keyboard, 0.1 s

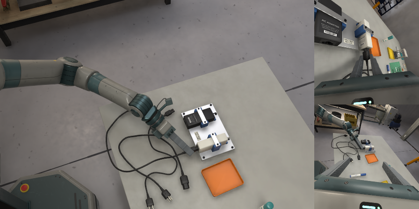R 111 908 87, 18 57 80, 98 -17 -10, 128. L 130 1157 426, 70 53 -48, 22 -80 -56, 25. Camera 1199, 1 88 48, 100 -1 0

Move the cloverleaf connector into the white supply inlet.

L> d2 w1 x25
